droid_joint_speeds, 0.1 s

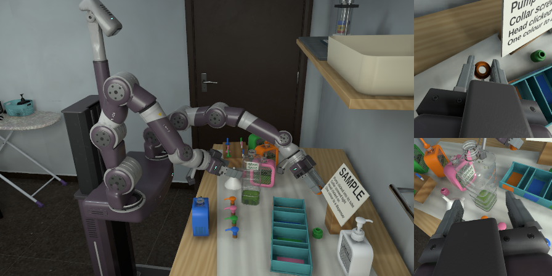R joints -1 -10 22 137 -56 -38 30, 423 -68 185, 69 53 -50, 60 -80 -1, 80. L joints -11 57 10 47 37 26 -49, 746 -5 91, 62 -39 -68, -53 -85 0, 31. Torso joints 632. Base. Camera 518 -1069 742, -16 90 -40, 99 17 -3

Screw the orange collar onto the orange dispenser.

[0.00, 0.00, 0.00, 0.00, 0.00, 0.00, 0.00, 0.15, 0.00, 0.00, 0.00, 0.00, 0.00, 0.00, 0.00, 1.00, 0.000, 0.000, 0.000, 0.00]
